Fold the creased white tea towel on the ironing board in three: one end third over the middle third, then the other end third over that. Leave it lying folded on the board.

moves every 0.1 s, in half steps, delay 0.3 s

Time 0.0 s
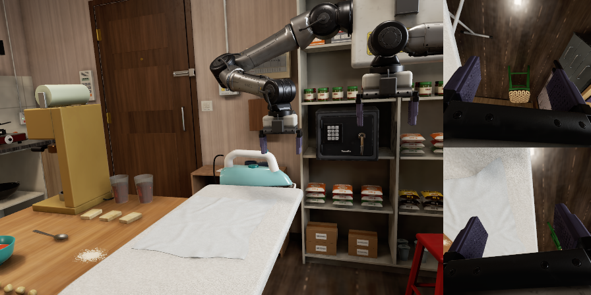C510 R540549499500600500594500465094e503482569 L589525439500600500594500465094e669479421

hold
B500497499
B500489497
B500477494
B500464492
B500453489
B501445487
B502439485
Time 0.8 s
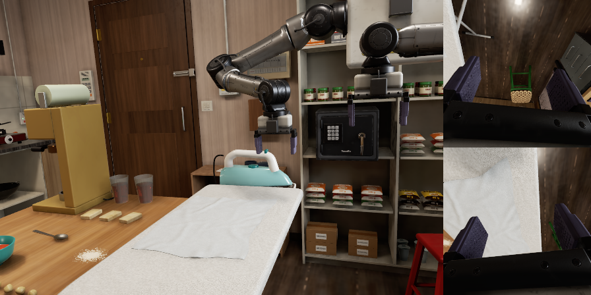C510 R535549502500600500593500464094e500482572 L583525441500600500593500464094e664479423

B502433484
B502430483
B504430483
B505432483
B505436484
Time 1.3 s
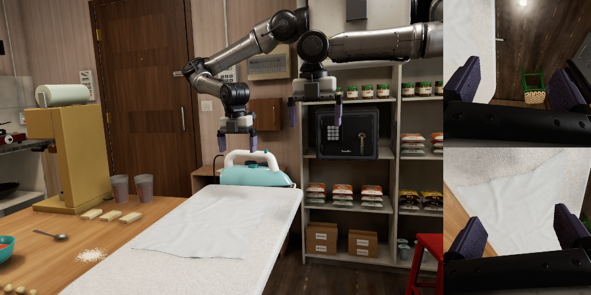C510 R508549516500600500592500460094e475482589 L554524453500600500592500460094e632479432

B505441486
B505449488
B505459490
B504470492
B502481495
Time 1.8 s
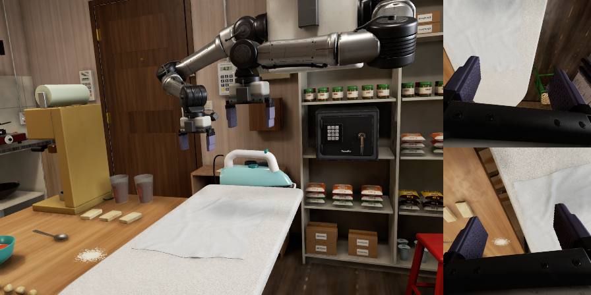C510 R471549537500600500589500455094e445482609 L513525471500600500589500454094e593479443

hold
hold
hold
hold
hold
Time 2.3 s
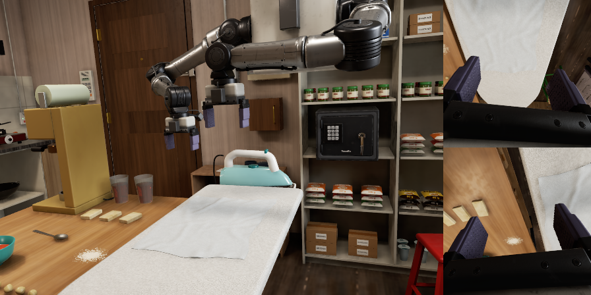C510 R460549543500600500588500453094e433482617 L500525476500600500588500453094e577479448

hold
hold
R497500478500494500460 L501500488500504500460
R492500454500486500460 L501502476500510500460
R492500431500480500460 L502504462500514500460
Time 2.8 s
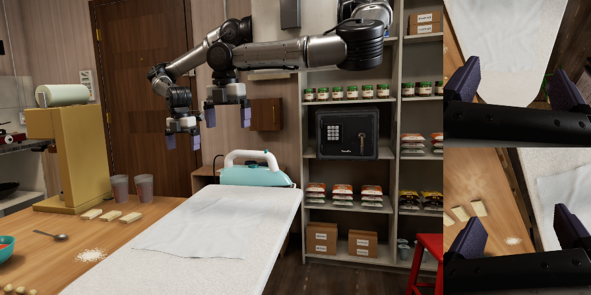C510 R460549543500600500588500453094e434482617 L501524476500600500588500453094e578479448

R488500421500476500460 L500508458500516500500
R487500409500474500460 L500510454500518500460
R485500399500472500460 L501514448500520500460
R484500391500468500500 L503518442500522500461
R482500385500466500500 L503522440500524500500
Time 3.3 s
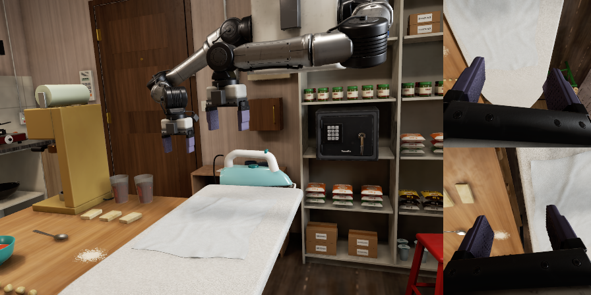C510 R458549528500600500594500467070e435492608 L501526468500600500583500444078e579478446

R482498381498464500500 L501524438500524500500
R482498377498464500500 L501528436498526500500
R480500377500464502500 L501532436498526502500
R480500375500464502500 L501534436500526502500
R482500377498464500500 L501534436500524500500
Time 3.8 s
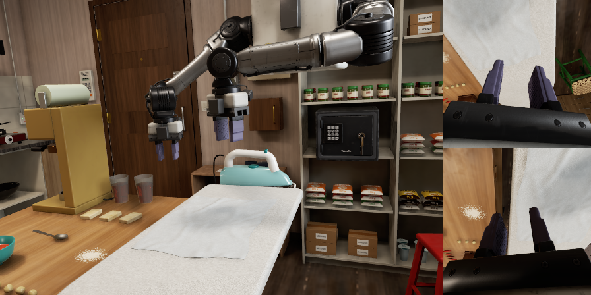C510 R454549502501600500600499492034e438503583 L501530455500600501571500429037e582477445

R482500381498464500500 L501536438500524500500
R482500389500466500500 L501536444500524500500
R483500395500470502500 L503536446500522500500
R485500405498472502500 L501534450498520500500
R486500415498474500500 L502532456498518500500
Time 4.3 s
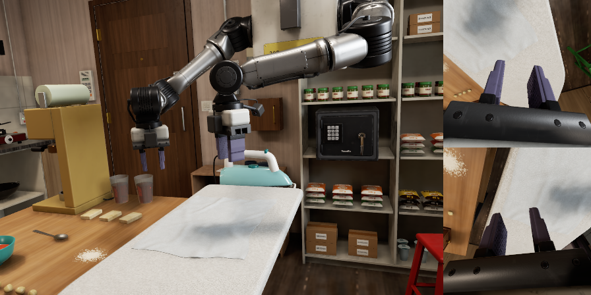C510 R449549471501600500597499525034e444503552 L501539438500600500553500415034e581478445

R488502429498480500500 L500526466500514500500
R489500443498484502500 L502522470500510500500
R494502468 L501512482500506502500
hold
R500504502500500500500
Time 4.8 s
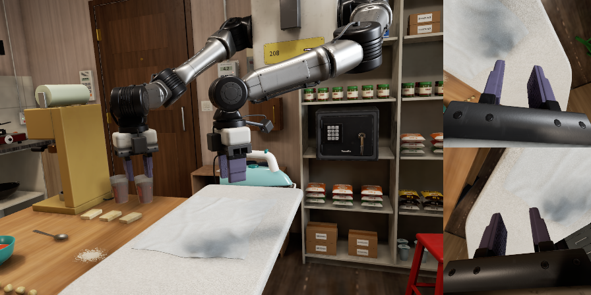C510 R445549446501600500587499549034e453495528 L502548425501600500537500407034e577480448

hold
R500500500
L500500500
R500508500e498504500 L500508500e498510502
R498520500e498518500 L500522500e498524502
R498536500e500534500 L500536500e498538502
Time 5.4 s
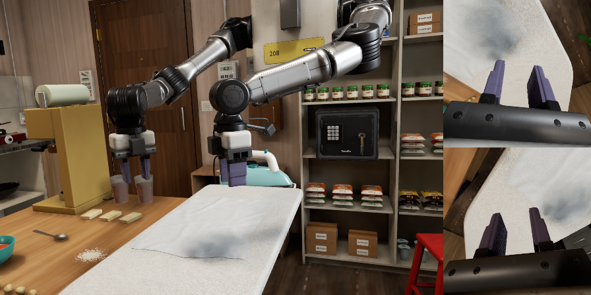C510 R444549443500600500586500551034e456493523 L502549424500600500536500407034e576481449

R500548500e502544498 L500548500e498544502
R502554500e504548498 L500554500e496548504
R502550500e502546500 L500550500e498546502
R500544500e500542500 L500544502e500544500
R498540500e498542500 L500540500e500542500
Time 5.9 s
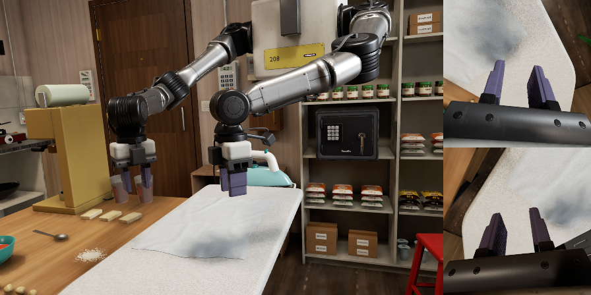C510 R444556443500600500586500551034e456499523 L501556424500600500536500407034e576488449

R500540500e500542500 L500540500e500542500
R500542500e500542500 L502542500e500542500
R500542500e500542500 L502544500e500542500
R500542500e500542500 L500542500e500542500
R500540500e500540500 L500540500e498540500
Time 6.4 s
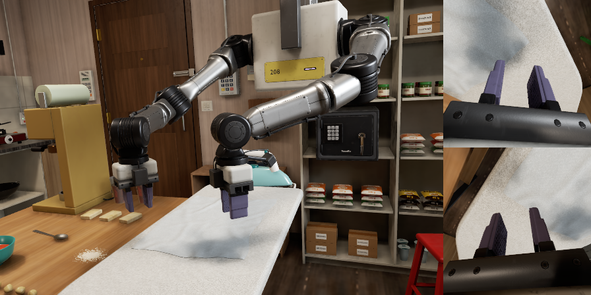C510 R444568443500600500586500551034e457510523 L501568424500600500536500407034e576499450

R500538500e498538500 L500538500e500538500
R500532500e496538502 L500532500e502536498
R500520500e494532502 L500520500e502528494
Le502514496
hold
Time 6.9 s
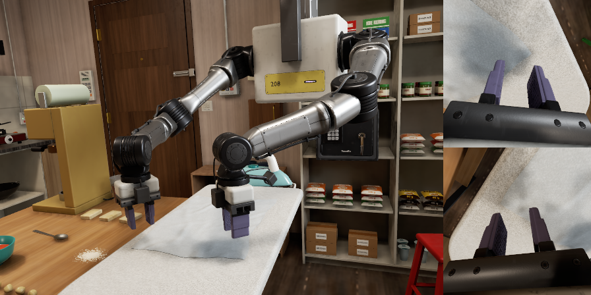C510 R444578443500600500586500551034e457520523 L502578424500600500536500407034e576509450

L498498498
hold
hold
L500500500500476500500
L500500500500448500500
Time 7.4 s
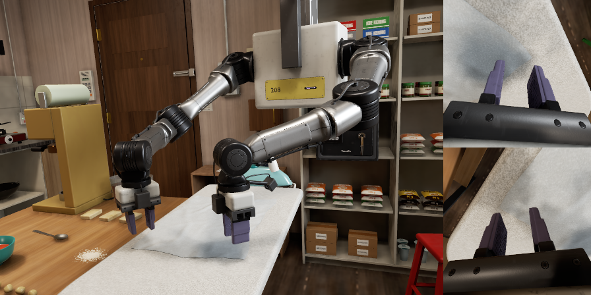C510 R444581443500600500586500551034e456524523 L502581424500600500536500407034e576513449

L502500502500422500500
L502502502500404500500
R500502498 L500502502500390500500
R498502498 L500502502500384500500
R498502500 L500504502500382500500
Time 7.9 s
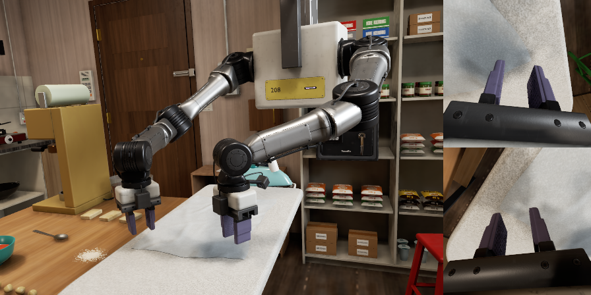C510 R444581443500600500586500551034e456524523 L502581424500600500556500417034e577513449

R498504500 L502504500500382500500
R500506500 L502504502500382500500
R500506498 L502506500500382500500
R500508500500498500500 L500508502500380500500e499520510
R498510500 L500510502500380500500
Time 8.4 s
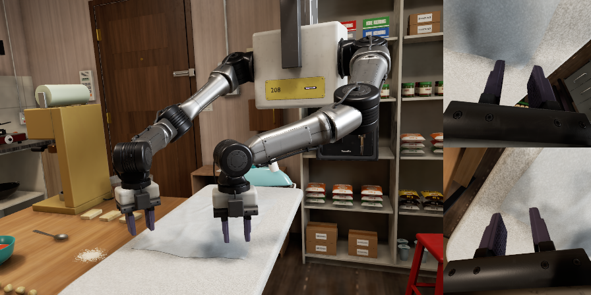C510 R444581443500600500586500551034e456524523 L502581424500600500599500512034e577515450

R498512500 L500512502500382500500
R498514500 L502514500500384500500
R500516500 L502516500500390500500
R498520500 L502520502498404500500
R500524500 L500526502498430500500
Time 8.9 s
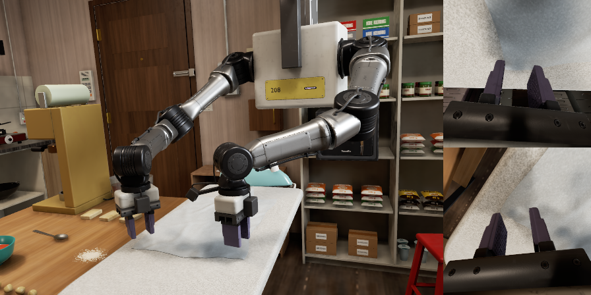C510 R443583443500600500586500552034e457525522 L502583425500600500548500588034e577519452

R500528500 L500528500500456500500
R500524500 L500524500500480500500
R500518500 L500518500500494500500
hold
hold
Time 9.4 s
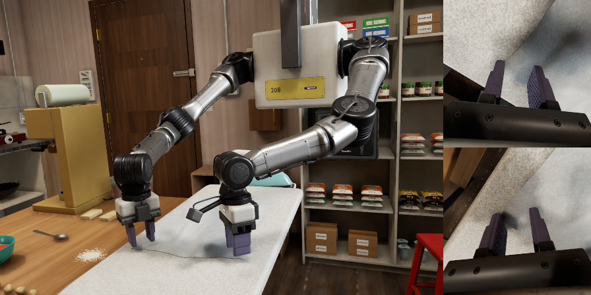C510 R443589443500600500586500552034e460526521 L502589425500600500467500594034e576523455

hold
L502504500
hold
R502506502 L500506502
hold
R504504502500500500490 L500506504500500500490
R506504504 L500506506
R506504504500500498490 L500506506500500500490
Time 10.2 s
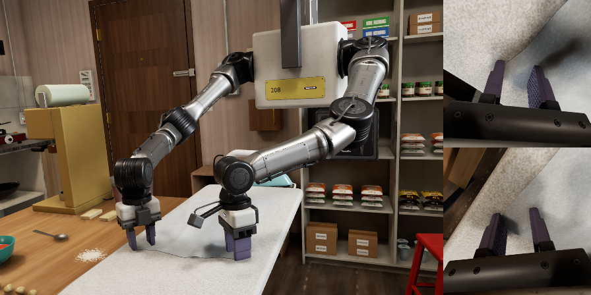C510 R443591443500600500586500552034e461526521 L502591425500600500464500593034e575524456

R506506506502500498490 L497506510
R508506508502500500490 L497508512
R510506509500500500490 L499506512500500500490
R511506511500500500490 L499508514500502500490
R511506511 L499508512500502500492
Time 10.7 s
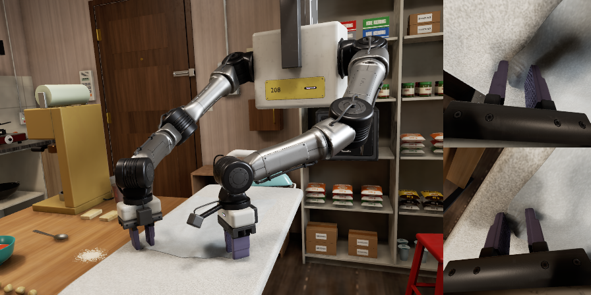C510 R444591443500600500586500552024e460527521 L502591426500600500464500593025e575524456

R512506509502500498491 L499508512500500500493
R510506509502500498493 L499508510
R508508508 L499508510502500498495
R506508508500500500495 L499508510502502500500
hold
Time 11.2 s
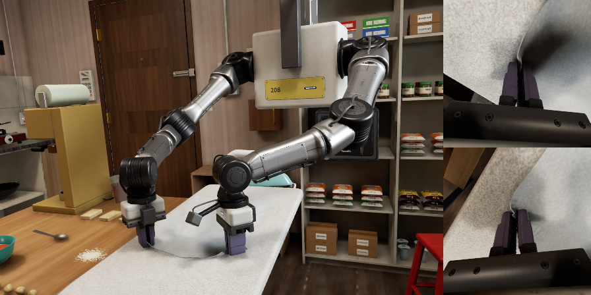C510 R446591444500600500586500552006e459528523 L501591428500600499464501593005e575525456

hold
R504508506 L502508508
R504506508502498498500 L503506510
R507494514502490498500 L505496516502510498500
R509482522502482498500 L507484520502520498500
R509470526500474500500 L509472522500528500500
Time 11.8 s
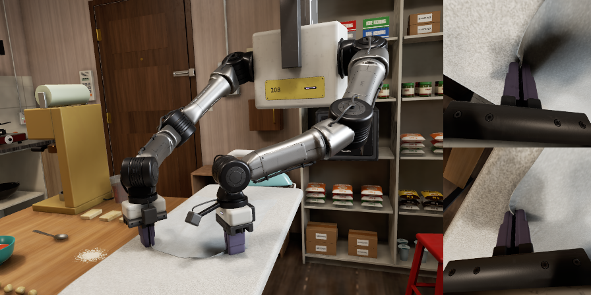C510 R446591444500600500586501552002e459529524 L500591428500600500464500593002e575525456

R509464526500468500500 L507466522500532500500
R510460531500464500500 L509464528500536500500
R512458539502460498500 L510462535502540500500
R512456541502456498500 L514460537502544500500
R512456543500454500500 L514460537500546498500
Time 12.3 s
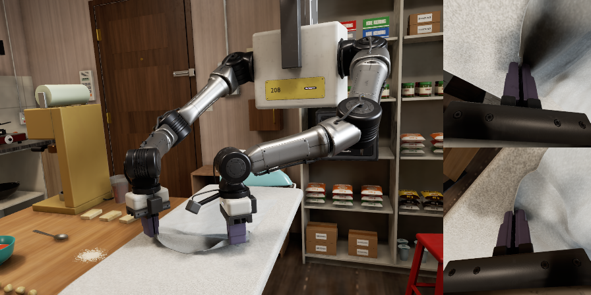C510 R448586449500600500577500563002e453529530 L502587432500600500478500598002e580524453

R513462549500452500500 L516468543500548498500
R515476559500450500500 L517480551502550500500
R519500561500450498500 L519500555502550500500
R519522561500450500500 L519518553500550498500
R519534557502452500500 L517530553500548498500
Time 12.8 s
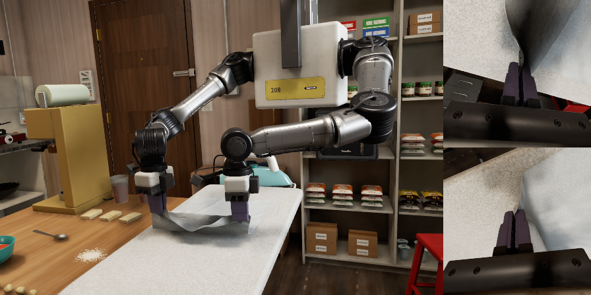C510 R452575458500600500549500587002e444527541 L505577441500600500515500599002e586521448

R517534555500452500500 L515530551500546500500
R515532551500456498500 L516530547502544500500
R516532547500458498500 L516528543502542500500
R514530543500462500500 L514526539500538500500
R512526541500464500500 L512524535500536500500
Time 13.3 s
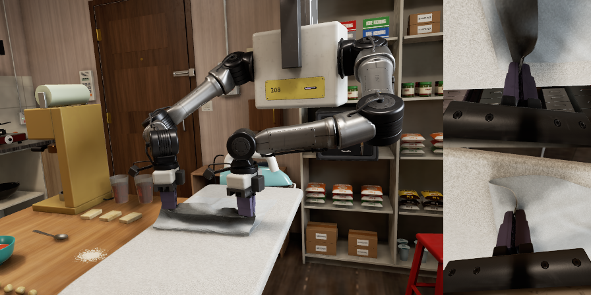C510 R457579475500600501503499600002e439529554 L510580456501600500559500581002e590522448

R510522535500470500500 L510520531500530500500
R509518526500476500500 L507516524500524500500
R505510514500486500500 L505510514500514500500
hold
R500500500
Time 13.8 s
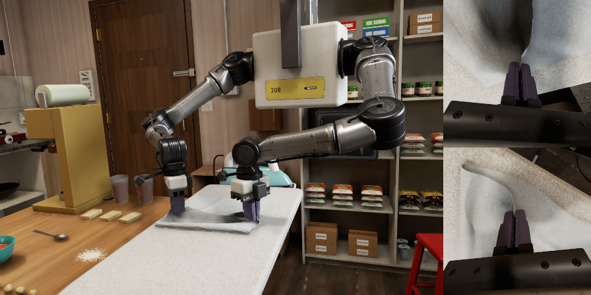C510 R460586485501600501472500596002e437529563 L513586465501600500581499559002e592525449

R500500500
hold
hold
R500500500500500500538 L500500500500502500538
hold
hold
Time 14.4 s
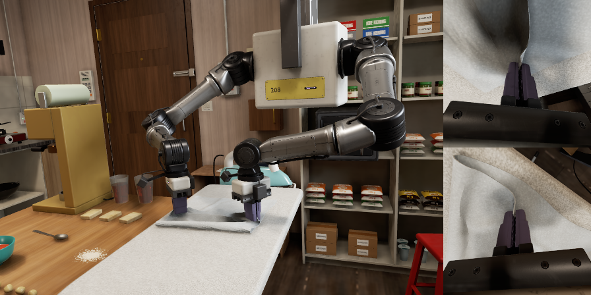C510 R462587488500600500464500593002e436530564 L514588468501600500585499552002e592525449

hold
hold
hold
hold
hold
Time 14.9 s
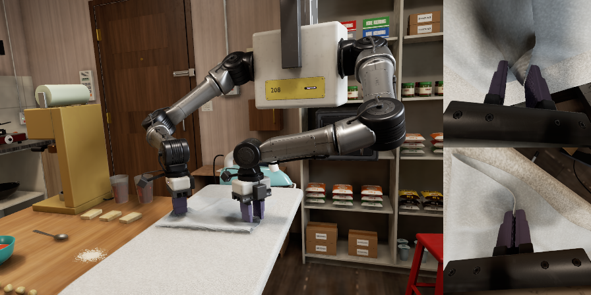C510 R462587488501600500464500593002e436530564 L514588468501600500586499551032e592525449

hold
hold
hold
hold
R496502508 L506500504
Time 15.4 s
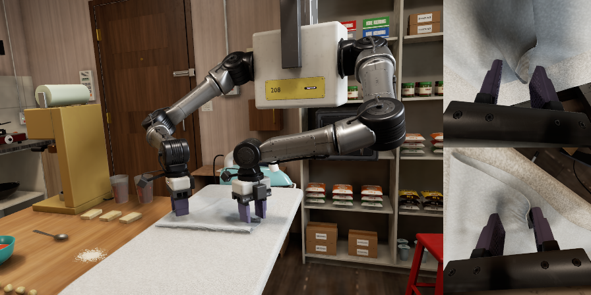C510 R462587488500600500464500593040e436530564 L514588468501600500586499551040e592525449

R491504522 L519502513
R486504537 L533506520
R484504545 L541506526
R482502547500500500494 L543502528500500500494
R483500549 L542500530
R487494549 L538494534e532512500
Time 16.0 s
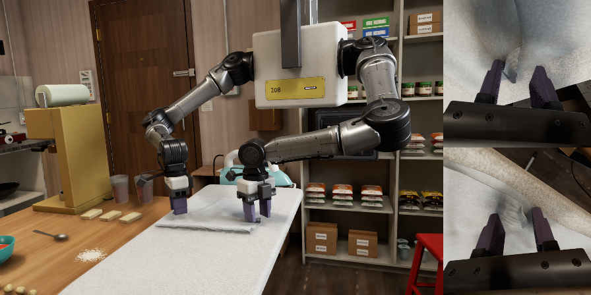C510 R460588493500600500464500593040e435529568 L519588470500600500586500551040e595526448

R494488548 L534486538
R504480548 L530480544
R513478551500498500500 L525476553
R523480557 L518478569
R535484564 L512482583
